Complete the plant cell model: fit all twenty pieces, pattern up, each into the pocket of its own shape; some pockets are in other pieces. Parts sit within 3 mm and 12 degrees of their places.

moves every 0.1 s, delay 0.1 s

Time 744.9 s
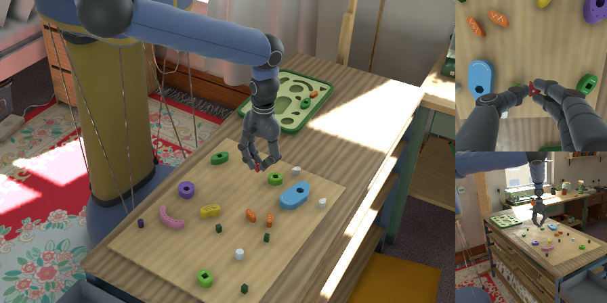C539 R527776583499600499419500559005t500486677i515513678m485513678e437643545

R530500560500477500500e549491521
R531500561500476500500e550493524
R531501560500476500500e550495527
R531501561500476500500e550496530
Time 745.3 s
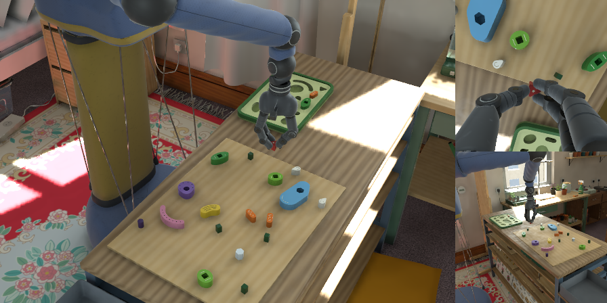C539 R540776608499600499404499527005t500486677i515513678m485513678e459641554

R531500561500476500500e548494532
R530500560500477500500e547494535
R531500560500477500500e546493538
R531500560501477500500
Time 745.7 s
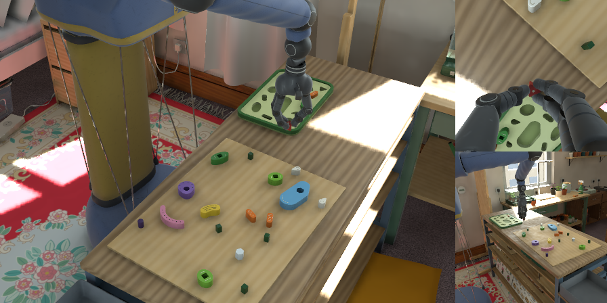C539 R553776634499600498400499492005t500486677i515513678m485513678e481640569

R531500561501476500500t500508497i500493498m500493498
R531500561500476500500t500509496i500492497m500492497
R530501560500477500500t500510496e540493549
R530501560500477500500i500492497
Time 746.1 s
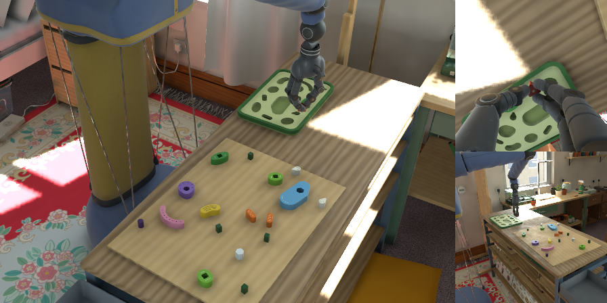C539 R566776660498600498409498458004t500486677i515513679m485513678e501640589

R529500557500478499500m500492497
R527500553500480499500
R524500548500482500500
R522501543500485500500
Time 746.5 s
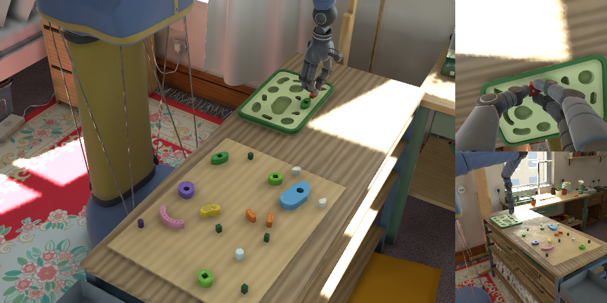C539 R578776683499600498427497432004t500486677i515513678m485513678e515639610

R519502537501489499500
R516504532501493499500t500507498i500494498m500494498
R512506525500496499500
R509508519
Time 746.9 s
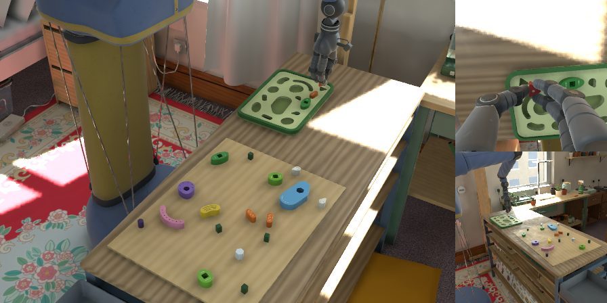C539 R585777698499600498438498422004t500486677i515513679m485513678e523640626

R505509511
R501509505500500500500
R500507501
hold
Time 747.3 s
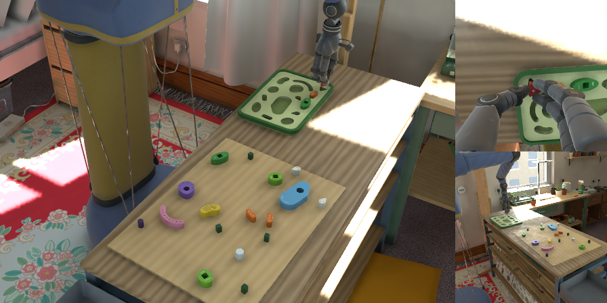C539 R587781703498600498439497421004t500486677i515513679m485513679e526643632

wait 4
R499501500
hold
R499501500
hold
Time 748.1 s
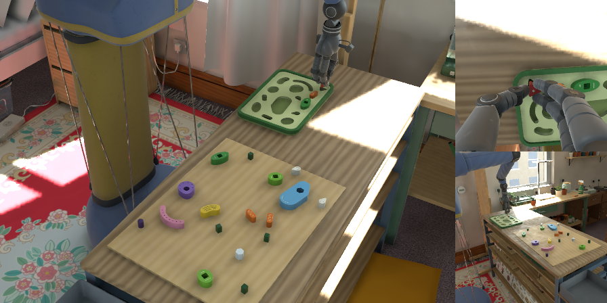C539 R587782702499600498439498421004t500486677i515513679m485513679e526644632

hold
R499502500
R499504501500501500500
R499505501500502500500
R499506501500503499500e500498501
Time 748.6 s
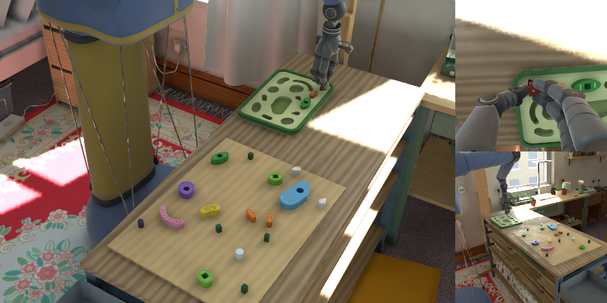C539 R587783702499600498438498422004t500486677i515513679m485513679e526645632

R499506501499503499500
R499506501500502500500
R500506501500501500500
R500507500
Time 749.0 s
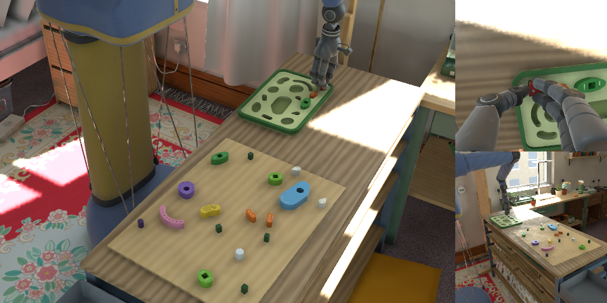C539 R587785703499600498435498424004t500486677i515513679m485513679e526646633

R499506500
R499506500
hold
Rt500508497i500492497m500493497
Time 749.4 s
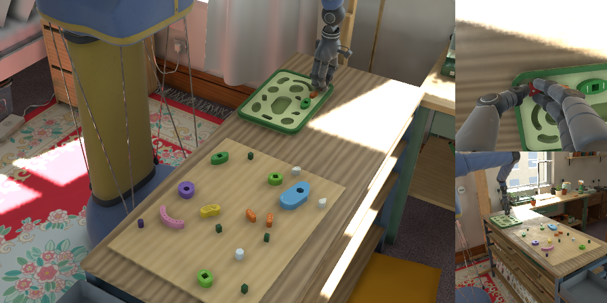C539 R587787703499600498435498424004t500487677i515513679m485514679e526647633

Rt500509496m500492497
Ri500491496m500491497
R499501501500500500500
R499500500
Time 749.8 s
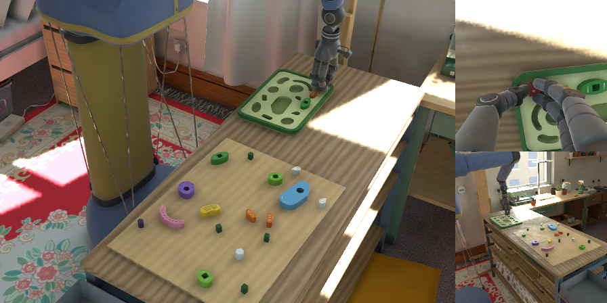C539 R587787703499600498435498424004t500487677i515513678m485513679e526648633

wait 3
Rt500508497i500493497m500493497
R499502501t500503499i500497499m500497499
R499503500t500499500i500501500m500501500
Rt500498500i500502500m500502500
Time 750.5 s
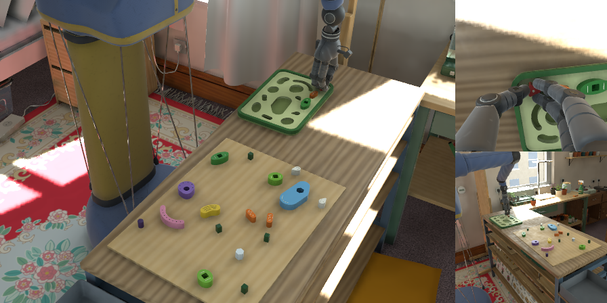C539 R587787703499600498435498424004t500487677i515513678m485513679e526648633

Rt500496500i500503500m500503500
Rt500495500i500504500m500504500
Rt500488501i500510500m500511500
R499502501499500500500t500486501i500512500m500513500
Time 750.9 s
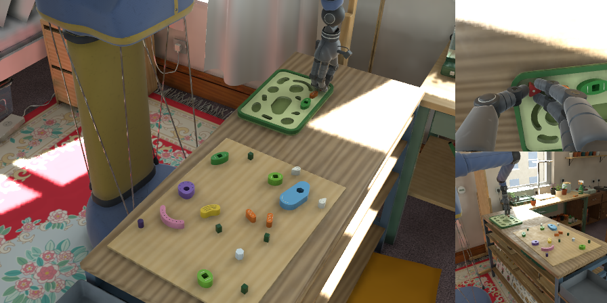C539 R587787702499600498435498424009t500484676i515516678m485515678e526648633

Rt500487501i500511500m500512500
Rt500489501i500504500m500504500
R500502501t500491501i500499500m500499500
Rt500497501
